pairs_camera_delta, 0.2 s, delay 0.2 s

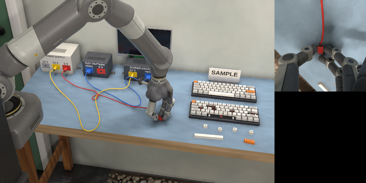R 89 98 1535, 2 81 59, 63 -47 62, 15, tips 0 -19 176, 30 121 160, 0 19 178, -30 6 176. Camera 1822, 0 -81 -58

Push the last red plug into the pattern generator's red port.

position x=-3 y=+4 z=+2 rotation rx=+0.2 ry=-0.4 rz=+0.7 grip=-15 thumb thumb_x=+0 thumb_y=+15 thumb_z=-4 middle middle_x=+0 middle_y=-18 middle_z=-7 ring ring_x=+0 ring_y=+3 ring_z=-1
